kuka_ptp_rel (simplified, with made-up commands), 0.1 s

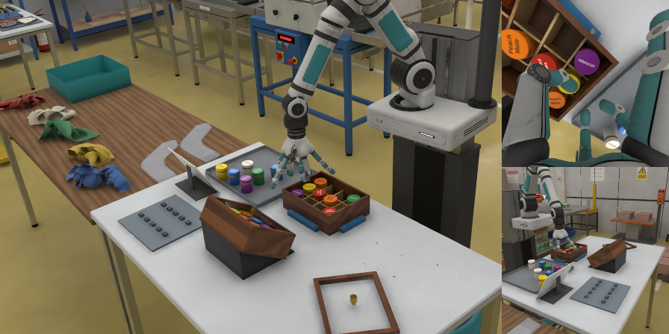R joints 24 24 126 7 29 79, 449 -160 90, 4 4 -100, -34 -94 -5, 46, tips 0 -31 133, 112 -37 129, 18 25 133, -18 25 133, -105 -34 136. Torso joints 758. Base. Camera 1601 1039 1044, -55 -69 -48, -74 66 -10

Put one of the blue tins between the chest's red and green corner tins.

PTP_REL {A1 2.58, A2 0.63, A3 -1.00, A4 -0.96, A5 0.54, A6 -5.81}
GRIP(46.2)
